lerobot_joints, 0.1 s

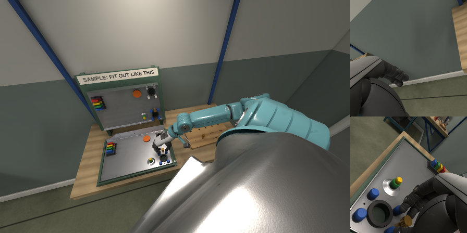R joints 5 67 -39 119 54 -36 -4, 333 -254 53, 1 2 -100, 69 72 2, 23, tips 15 28 124, 24 65 125, 6 66 125. L joints 11 65 -5 144 49 -88 49, 362 302 255, 0 0 -100, -100 0 0, 96, tips 15 12 123, 21 -106 124, 4 -106 125. Torso joints 435. Base. Head -50 46. Camera 84 -61 633, 45 -53 -72, -76 -65 0
{"right_j1.pos": 5.1, "right_j2.pos": 66.6, "right_j3.pos": -38.8, "right_j4.pos": 119.3, "right_j5.pos": 53.5, "right_j6.pos": -35.6, "right_j7.pos": -4.2, "right_grip.pos": 24, "right_thumb_x.pos": 15.0, "right_thumb_y.pos": 27.9, "right_thumb_z.pos": 123.8, "right_index_x.pos": 24.0, "right_index_y.pos": 65.3, "right_index_z.pos": 125.1, "right_middle_x.pos": 6.5, "right_middle_y.pos": 65.7, "right_middle_z.pos": 125.0, "left_j1.pos": 10.8, "left_j2.pos": 65.3, "left_j3.pos": -5.1, "left_j4.pos": 143.9, "left_j5.pos": 48.7, "left_j6.pos": -88.4, "left_j7.pos": 49.1, "left_grip.pos": 100, "left_thumb_x.pos": 15.2, "left_thumb_y.pos": 12.0, "left_thumb_z.pos": 123.1, "left_index_x.pos": 21.2, "left_index_y.pos": -105.7, "left_index_z.pos": 124.2, "left_middle_x.pos": 4.1, "left_middle_y.pos": -106.2, "left_middle_z.pos": 125.3, "t1.pos": 435.3, "forward.pos": 0.0, "left.pos": 0.0, "turn_left.pos": 0.0, "pan.pos": -49.8, "tilt.pos": 46.0}

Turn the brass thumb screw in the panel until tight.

{"right_j1.pos": 16.3, "right_j2.pos": 67.5, "right_j3.pos": -46.9, "right_j4.pos": 112.4, "right_j5.pos": 80.6, "right_j6.pos": -38.2, "right_j7.pos": -39.9, "right_grip.pos": 23, "right_thumb_x.pos": 15.2, "right_thumb_y.pos": 28.6, "right_thumb_z.pos": 123.8, "right_index_x.pos": 24.1, "right_index_y.pos": 65.2, "right_index_z.pos": 125.1, "right_middle_x.pos": 6.5, "right_middle_y.pos": 65.6, "right_middle_z.pos": 125.0, "left_j1.pos": 10.7, "left_j2.pos": 65.3, "left_j3.pos": -5.0, "left_j4.pos": 144.0, "left_j5.pos": 48.7, "left_j6.pos": -88.3, "left_j7.pos": 49.1, "left_grip.pos": 100, "left_thumb_x.pos": 15.1, "left_thumb_y.pos": 12.0, "left_thumb_z.pos": 123.1, "left_index_x.pos": 21.2, "left_index_y.pos": -105.7, "left_index_z.pos": 124.2, "left_middle_x.pos": 4.1, "left_middle_y.pos": -106.2, "left_middle_z.pos": 125.3, "t1.pos": 435.3, "forward.pos": 0.1, "left.pos": 0.0, "turn_left.pos": 0.0, "pan.pos": -49.8, "tilt.pos": 46.0}
